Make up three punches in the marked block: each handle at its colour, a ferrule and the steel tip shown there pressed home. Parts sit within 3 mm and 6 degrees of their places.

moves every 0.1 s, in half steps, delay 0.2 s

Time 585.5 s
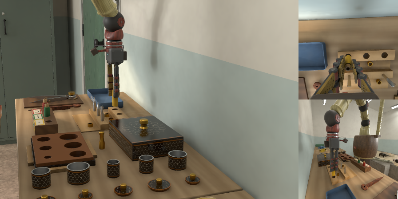C514 R467584627500600500533500406020e420438572

R441448436
R428478422
R424492420
R421500417
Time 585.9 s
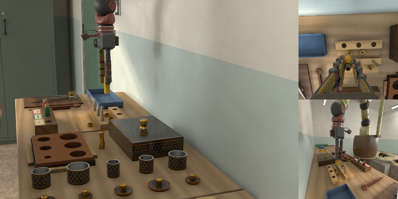C514 R458570618500600501533501406019e413422565

R423502418
R423500418
R423500418
R423498418
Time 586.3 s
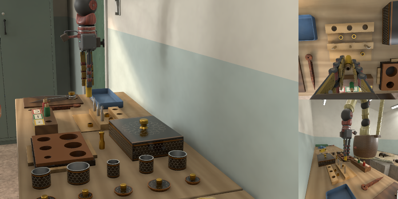C514 R443571602500600501533500406019e406413558

R423502418
R423506418
R426514421
R433530429
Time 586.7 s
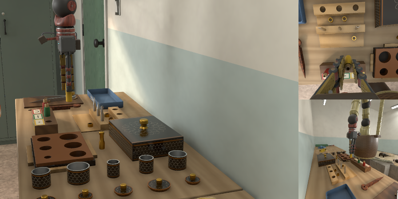C514 R427571585500600501533500406019e400406551

R445546442
R465548465
R487540485
R498520495
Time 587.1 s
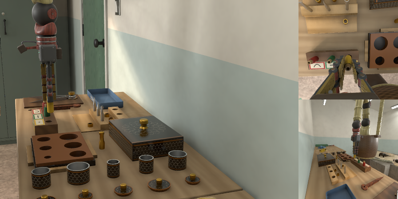C514 R415578572500600500533500406019e397407550

hold
hold
R497496497
hold
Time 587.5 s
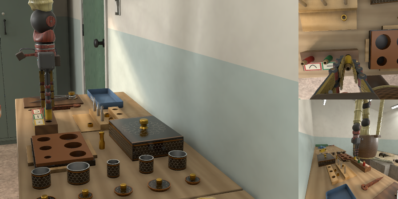C514 R414583572500600500533500406019e399411552

R498500499
R498506499
R499512497502500501500
R499514497
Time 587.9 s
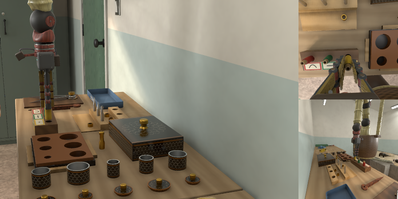C514 R414583572500600500533500406019e399411552

R499522497
R499534497e520534524
R499540497e522540529
R498534499
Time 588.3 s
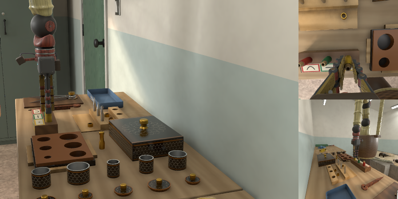C514 R414588571499600500533501406019e401414554

R498522499
hold
hold
R497500497500500500515
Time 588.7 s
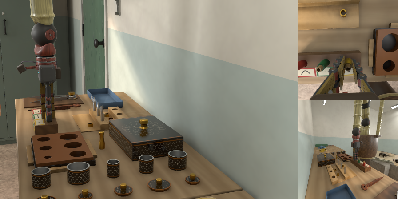C514 R414594572499600500533501406019e404420557

R497498497
hold
hold
R497496497
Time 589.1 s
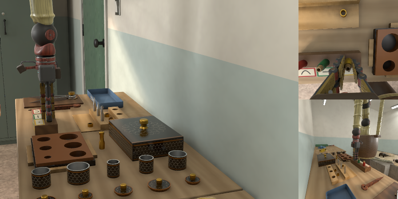C514 R414594572499600500533500406020e404420558

R499490497
R499476497
R501460498
R511442509
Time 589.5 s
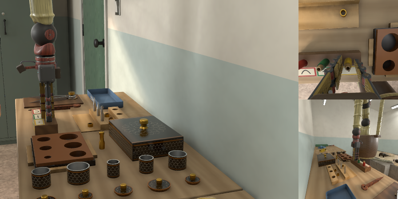C514 R414593572500600500533501406035e404420557

R524436524
R547452547
R567478567
R579496579
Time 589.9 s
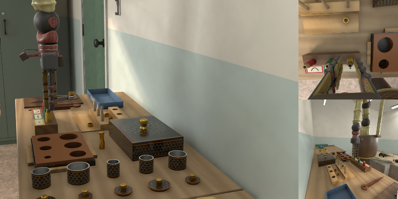C514 R418582575500600501533501406035e401412554

R582500582
R579498579501500498500
R577496578
R577496578
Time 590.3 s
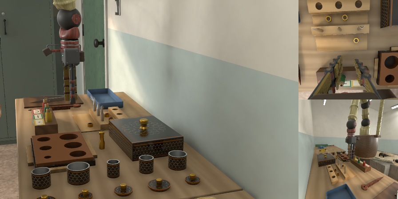C514 R433582591499600500533500406035e406415558

R577498578501500498500
R576506575
R569516570
R550544551
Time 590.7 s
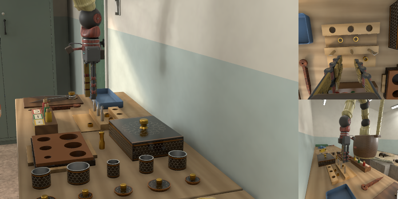C514 R449582608499600500533500406035e412422564

R529566528
R509568509
R502546501
R497522497
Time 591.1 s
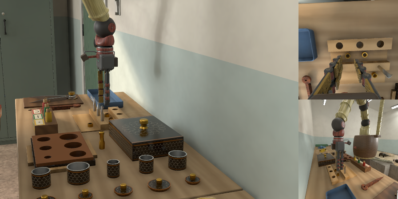C514 R459593617499600499533500406035e418435570

hold
hold
hold
hold
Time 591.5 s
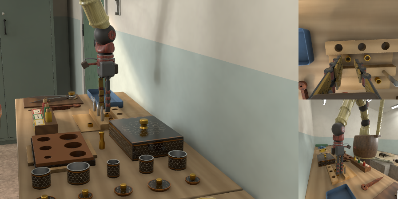C514 R459597617500600500533500406035e420440571

R498508499
R496518498
R497526497
R499522497
